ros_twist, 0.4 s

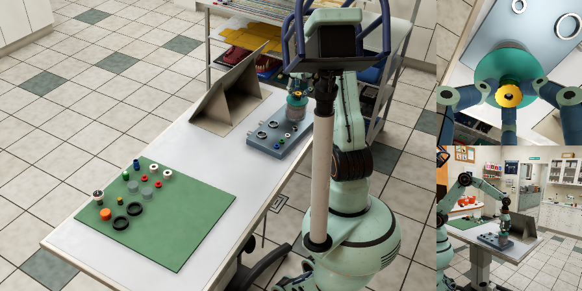R 423 -272 155, -1 0 -100, 94 34 -1, 25, tips 0 -22 147, 18 10 146, -17 10 146. Base. Camera -574 1036 1225, 58 -50 -64, -66 -75 0

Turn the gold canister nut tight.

twist: {linear: {x: 0.000, y: 0.000, z: 0.000}, angular: {x: -0.01, y: -0.01, z: -1.96}}
gripper: {position: 0.010}
thumb: {thumb_x: 0.000, thumb_y: 0.000, thumb_z: 0.000}
index: {index_x: 0.003, index_y: -0.001, index_z: 0.002}
middle: {middle_x: 0.000, middle_y: 0.000, middle_z: 0.000}
cmd_vel: {linear: {x: 0.000, y: 0.000}, angular: {z: 0.000}}
